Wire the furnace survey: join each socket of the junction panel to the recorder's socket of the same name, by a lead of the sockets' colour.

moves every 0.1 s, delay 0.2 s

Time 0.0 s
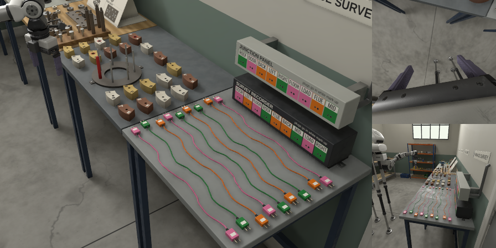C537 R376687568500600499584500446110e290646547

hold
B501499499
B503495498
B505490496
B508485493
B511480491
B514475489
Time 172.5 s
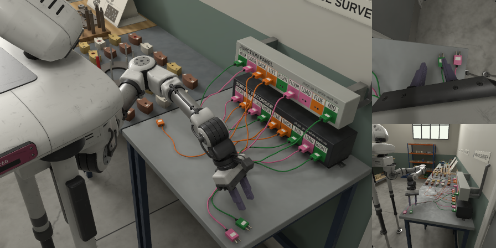C537 R540723440540586469439500421038e466668532

R497508498500504500500
R499503500
hold
hold
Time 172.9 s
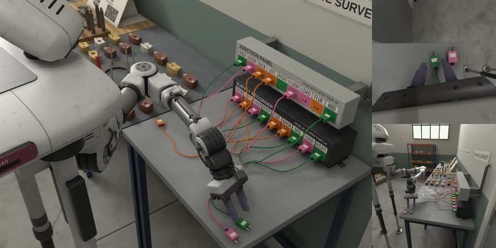C537 R537729437537586466431500427038e466673532

hold
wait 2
R502507498
R503514497500499500500
R503517497e507506498
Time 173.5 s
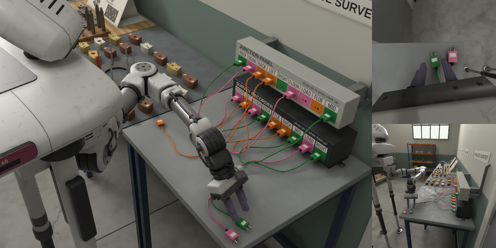C537 R538729437537587466431500427038e465673532

R502516498
R500510499
R500504500
hold
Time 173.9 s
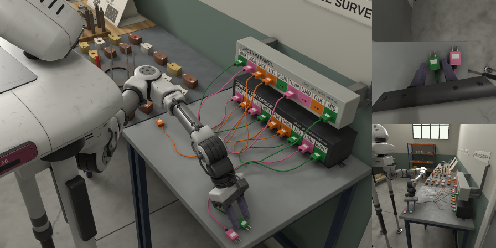C537 R539737436537587466432500427038e468677532

R500500500500500500462
hold
hold
hold
hold
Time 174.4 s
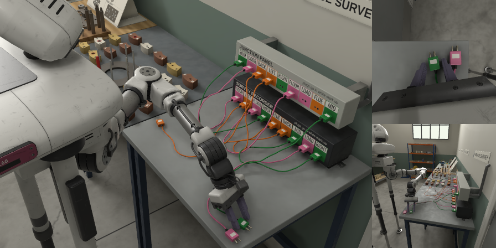C537 R539737436537586466432500427037e468677532

hold
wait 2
R500493500
R500484502500498500500
R502473513500493500500
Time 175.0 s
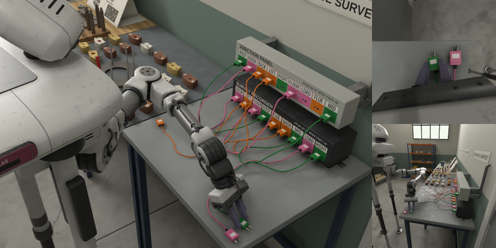C537 R539736436537587466432500427024e468677532

R505466526500488500500
R507465537500484500500e476477505
R509466544500482500500e474477504
R509468547500482500500e472481504
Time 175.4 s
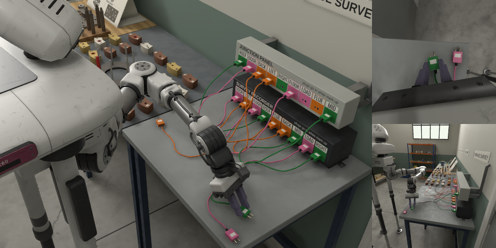C537 R540726442540587470439500420024e463672533

R509469548500481500500e474484503
R509471549500481500500e477484501
R510472550500481500500e481483499
R510473550500481500500e483484499
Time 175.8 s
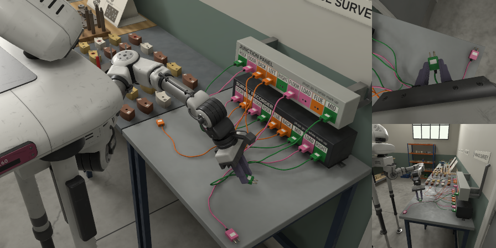C537 R544713461546587481463500407024e452663535

R510473551500481500500e486485498
R510473551500481500500e490485497
R509474550500481500500e494485496
R510474551501481500500e496483496
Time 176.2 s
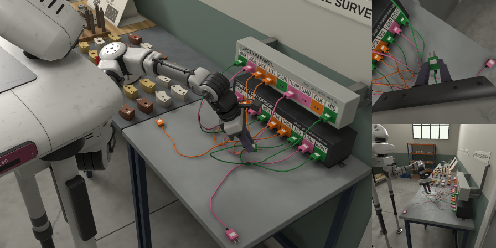C537 R549701482549587495490499401024e444657535

R510475551501481500500e499484496
R512479552500481500500e503486496
R515484552500481500500e508489496
R520492552501481500500e516492496
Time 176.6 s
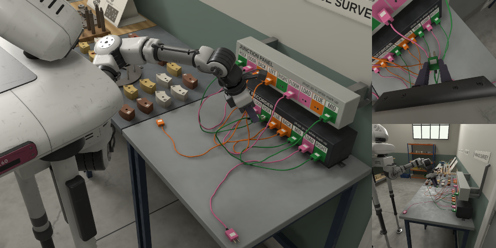C537 R553690504548587509518500402024e442650534

R524500551501482500500e522495496
R527507546501484500500
R528511539501486499500
R524509526501492499500
